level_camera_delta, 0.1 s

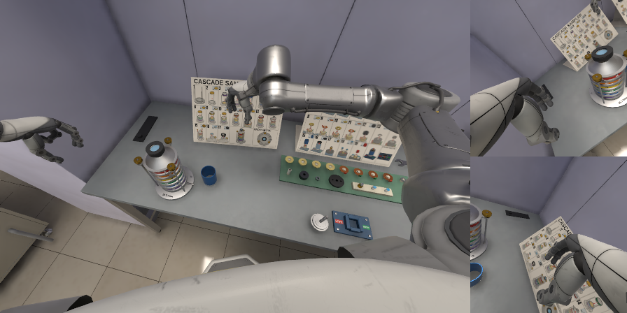R 14 412 481, 0 100 -1, -56 1 83, 64, tips 12 11 134, 26 91 136, 7 91 136, -11 43 71. L -496 412 320, 0 100 0, -27 0 -96, 46, tips 13 -20 134, 25 -82 135, 7 -82 136, -11 -43 71. Base. Camera 1483, 0 81 59, 100 0 0

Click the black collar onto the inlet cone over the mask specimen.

done
